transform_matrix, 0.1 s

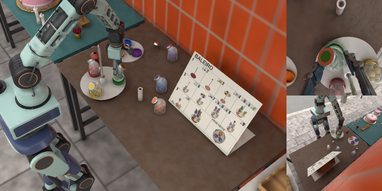R 485 59 127, -1 1 -100, -76 -65 0, 54. Base. Camera -202 -1103 1463, 39 53 -75, 81 -59 0
matrix: 0.646 -0.763 -0.007 0.485 -0.763 -0.646 0.005 0.059 -0.008 0.002 -1.000 0.127; gripper: 0.054
base: 0.000 0.000 0.000

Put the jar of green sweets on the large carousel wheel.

matrix: 0.647 -0.762 -0.005 0.485 -0.762 -0.647 0.006 0.059 -0.007 0.000 -1.000 0.116; gripper: 0.044
